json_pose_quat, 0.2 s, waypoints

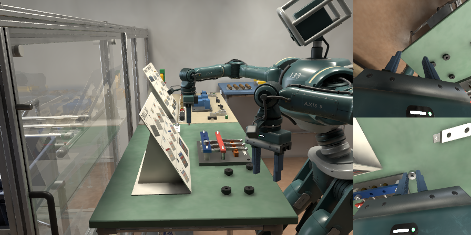R 491 -292 108, 1 0 -100, -1 -100 0, 20. L 297 402 133, 0 0 -100, 62 -79 0, 56. Base. Camera 506 1224 493, 3 -97 -24, -100 -2 -4
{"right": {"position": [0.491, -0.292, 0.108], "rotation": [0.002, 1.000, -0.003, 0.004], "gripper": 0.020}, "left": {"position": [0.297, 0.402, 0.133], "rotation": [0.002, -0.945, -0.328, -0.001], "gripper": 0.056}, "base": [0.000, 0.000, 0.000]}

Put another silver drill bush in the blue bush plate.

{"right": {"position": [0.472, -0.239, 0.113], "rotation": [0.000, 1.000, -0.003, 0.002], "gripper": 0.001}}
